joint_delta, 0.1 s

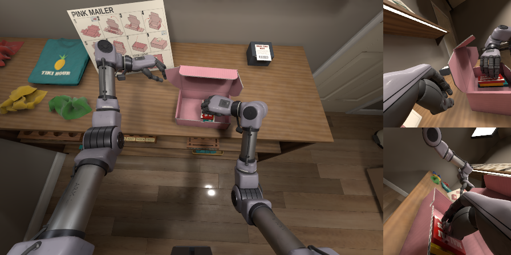R joints 17 -4 107 52 -89 -58, 533 -70 919, 26 38 -89, 24 86 44, 0, tips 16 45 121, 21 57 126, 5 57 125, -12 57 122, -30 58 109. L joints 55 7 52 69 -90 -51, 673 134 988, -9 -53 -84, -46 78 -44, 6, tips 15 -36 124, 21 -57 125, 5 -57 125, -12 -58 122, -30 -58 109. Torso joints 519. Base. Head 0 69. Camera 217 0 1526, 36 0 -93, 0 -100 0

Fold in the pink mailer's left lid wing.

R493497494497505492507t499489504i500500500m500500500r500500500l500500500 L472468555471510528499t500500500i500500500m500500500r500500500l500500501 B500500500
